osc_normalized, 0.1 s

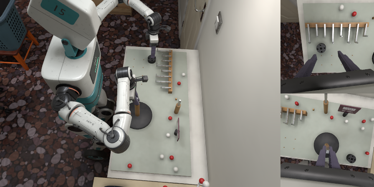R 356 -105 196, 21 -1 -98, -1 -100 0, 11. L 427 294 158, 0 0 -100, 13 -99 0, 84. Base. Camera 414 -648 1235, -4 50 -87, 100 6 0

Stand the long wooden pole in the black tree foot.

[0.000, 0.000, 0.000, 0.000, 0.000, 0.000, 0.35, 0.000, 0.000, 0.000, 0.000, 0.000, 0.000, -0.32, 0.000, 0.000, 0.000]
